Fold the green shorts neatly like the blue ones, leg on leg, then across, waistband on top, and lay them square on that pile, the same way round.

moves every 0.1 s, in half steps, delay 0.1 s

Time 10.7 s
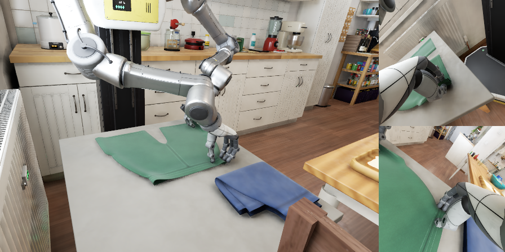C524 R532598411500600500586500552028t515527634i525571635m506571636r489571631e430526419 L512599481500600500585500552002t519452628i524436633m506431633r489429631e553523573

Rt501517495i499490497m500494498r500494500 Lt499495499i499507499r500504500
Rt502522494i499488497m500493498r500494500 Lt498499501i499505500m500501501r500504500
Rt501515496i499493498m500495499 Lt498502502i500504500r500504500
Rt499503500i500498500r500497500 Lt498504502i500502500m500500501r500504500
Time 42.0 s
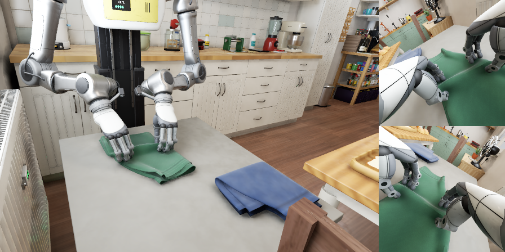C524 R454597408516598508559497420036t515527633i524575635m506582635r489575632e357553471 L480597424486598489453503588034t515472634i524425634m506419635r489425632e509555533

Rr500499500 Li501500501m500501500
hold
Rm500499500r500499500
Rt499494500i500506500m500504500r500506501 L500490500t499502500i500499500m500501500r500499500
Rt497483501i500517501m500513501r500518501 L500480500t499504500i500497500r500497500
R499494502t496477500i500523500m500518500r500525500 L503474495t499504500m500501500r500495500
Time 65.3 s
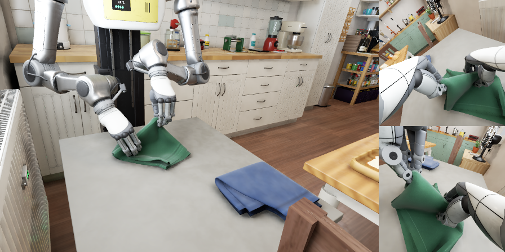C524 R462595412531593520555500416004t517541633i525561634m506562635r489559632e359553472 L479575423496600497450500586000t518453632i518437636m506443634r489447632e512552519

Rt503526488i498484494 Lt503474487
Rt503527488m500490496 Lt503474487
Rt503527488i497483493r500497499 Lt503474487
Rt503528488m499490496 Lt503474487
Rt503528487 Lt503474487
Rt503528487m499490496 Lt503474487
R497492501498500503500t503528487 L502496504499500502500t503474487
R495484501495500504500t503528487 L505494503496502502500t503474487
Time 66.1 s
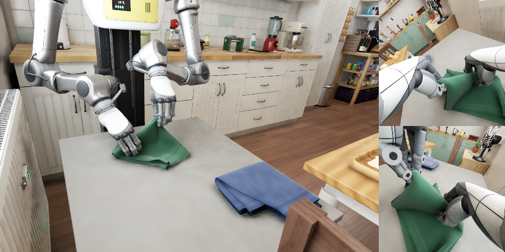C524 R461595412530593520555500416004t517541633i524560635m506562635r489558632e359553472 L480575423495600497450500586000t518453632i518437636m506443634r489447632e512552519

R495478501493500505500t503528487r500497499 L507492504495502504500t503474487
R496474500492500507500t503528487 L508492507494502506500t503474487
R497470498490500508500t503528487 L508492510492502507500t503474487
R497466498490498508500t503528487 L509490508492502507500t503474487
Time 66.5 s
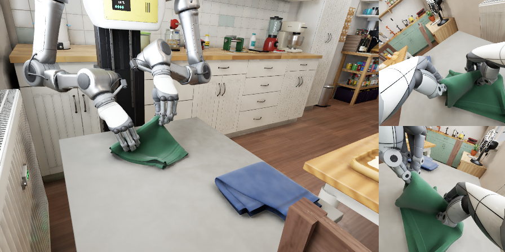C524 R460590411526596514555497416004t517541633i524560635m506562635r489557632e360554473 L481573424491599493451502587000t518453632i518437636m506443634r489447632e514552523

R496462500490498508500t503528487 L508486507492502507500t503474487
R496460500490500508500t503528487 L508486507492502507500t503474487
R497458501490500508500t503528487 L508484507493502505500t503474487
R500458500490500508500t503528487 L509482505493502505500t503474487
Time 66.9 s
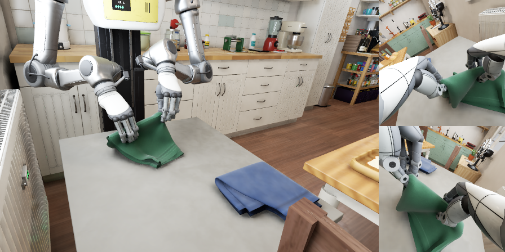C524 R459581411520598507556495417004t517541633i524561635m506562635r489557631e361554471 L483570425486598487452505588000t518453632i518437636m506443634r489447632e517552527

R503456499490500506500t503528487 L508480502491500504500t503474487
R503456499491500504500t503528488 L508478502492500502500t503474487
R504460498492500502500t503528488 L509472501493502500500t503474487
R506460497492500502500t503528487i498482493m500490496 L510470499493502500500t503474487e517492498
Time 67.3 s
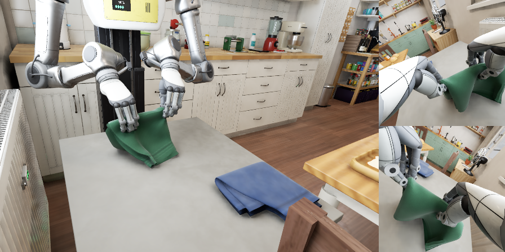C524 R460572410517599500556491417004t517541633i524561635m506562635r489557631e364554469 L484565425484597481453509588000t518453632i518437636m506443634r489447632e518552529

R509462496493500500500t503529487 L513470498t503474487e517492494
R511464497497500498500t503529487m499489495 L513468498496500500500t503474487e514494492
R514466496497500498500t503529487i495482492m499488495r500498500 L514466496495500497500t503474487
R516466493495500497500t503530486r500497500 L516466496495500497500t503474487
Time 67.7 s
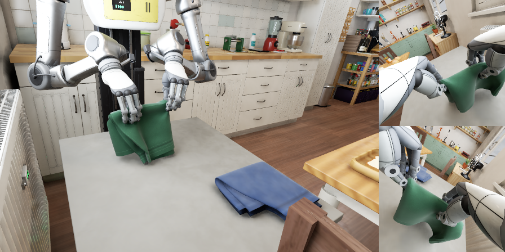C524 R462566409517599497556488418004t517541633i528559635m506562636r489557631e367555467 L487560424484596478453512588000t518453632i518437636m506443634r489447632e521551528

R518466492496498495500t503530486 L520468493495500497500t503474487
R520468493498498496500t503530486 L520468493495500497500t503474487
R520470493497500498500t503530486 L523470493t503474487
R521472492497500498500t503530486 L523472493497500498500t503474487
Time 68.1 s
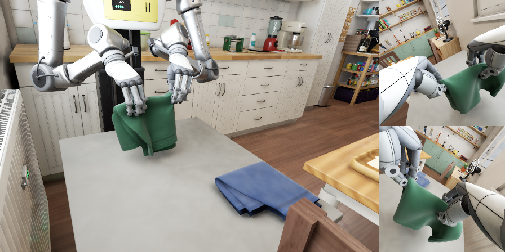C524 R467558406519598493556483419004t517541633i527559635m507562636r489555632e373555463 L492552421486596474453516587000t518453632i518437636m506443634r489447632e524549525

R521474492497500498500t503530486 L523474493495500497500t503474487
R521476492497500498500t503530486e520498477 L521476492t503474487
R518480492497500498500t503530486e518498478 L520480493t503474487
R516482493498500496500t503530486 L517482494498500496500t503474487
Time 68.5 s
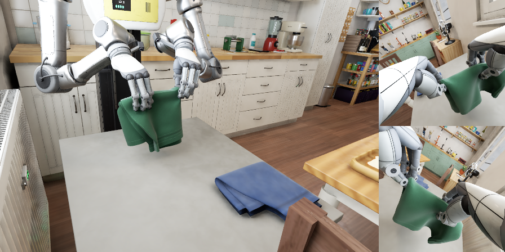C524 R472553404520597491555481419004t517541633i527559635m507562636r489555632e379555458 L497547419487595472454519587000t518453632i518437636m506443634r489447632e528547523

R515484495t503530486 L515484495t503474487
R512486495498500499500t503530486 L514488496t503474487
R505492499t503530486 L507494500t503474487
Rt503530486 Lt503474487
